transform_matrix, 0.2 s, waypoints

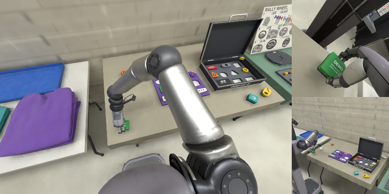R 343 55 66, 1 0 -100, -98 20 -1, 49, tips 13 8 105, 20 70 105, 5 70 105, -9 36 48. Base. Head -14 57. Camera 118 -17 661, 52 -13 -84, -25 -97 0
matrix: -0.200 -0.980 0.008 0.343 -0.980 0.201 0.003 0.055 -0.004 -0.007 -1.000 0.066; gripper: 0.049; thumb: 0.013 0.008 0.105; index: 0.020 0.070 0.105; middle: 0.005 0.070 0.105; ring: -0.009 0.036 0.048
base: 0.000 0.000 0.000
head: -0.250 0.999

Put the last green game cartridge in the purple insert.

matrix: -0.516 -0.857 0.000 0.366 -0.857 0.516 0.004 -0.011 -0.003 0.002 -1.000 0.081; gripper: 0.034; thumb: 0.014 0.025 0.102; index: 0.020 0.060 0.104; middle: 0.005 0.060 0.103; ring: -0.009 0.036 0.047
